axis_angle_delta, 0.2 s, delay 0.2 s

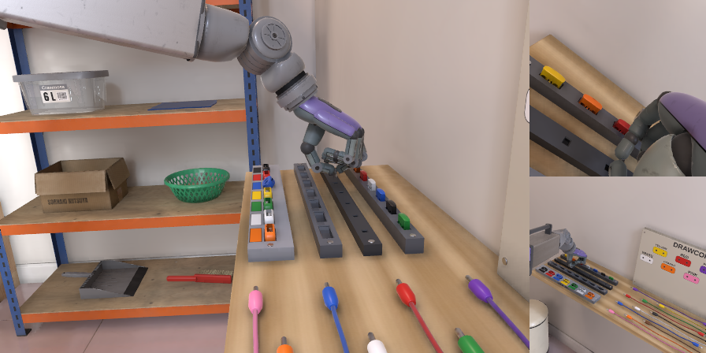R 704 399 23, -4 -1 -100, 99 15 -4, 0, tips 17 39 103, 19 56 103, 6 35 83, -8 31 75, -18 32 67. Base. Camera 740 -242 212, -22 94 -28, 98 21 -5

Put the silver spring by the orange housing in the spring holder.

position: 0.0 0.0 -0.5; rotation: 0.92 -0.28 0.26 0.1; gripper: 0.0; thumb: 0.0 0.1 0.0; index: 0.0 -0.1 0.1; middle: 0.0 0.0 0.0; ring: 0.0 0.0 -0.1; little: 0.1 0.0 0.1
base: 0.0 0.0 0.0
